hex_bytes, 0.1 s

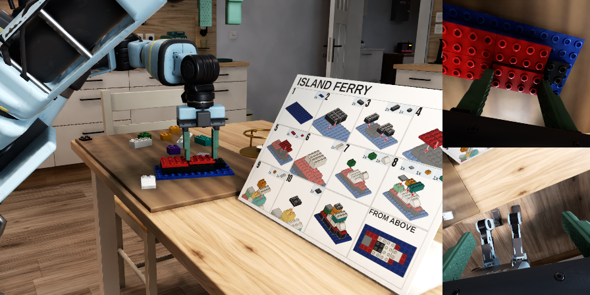R -5 -29 665, 0 100 0, 35 0 -94, 110. L -49 279 1028, 0 100 0, 97 0 23, 57. Base. Camera 341, 0 25 97, 100 0 0

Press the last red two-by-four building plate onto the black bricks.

8008008008008008000008187F480D800800800983800800800
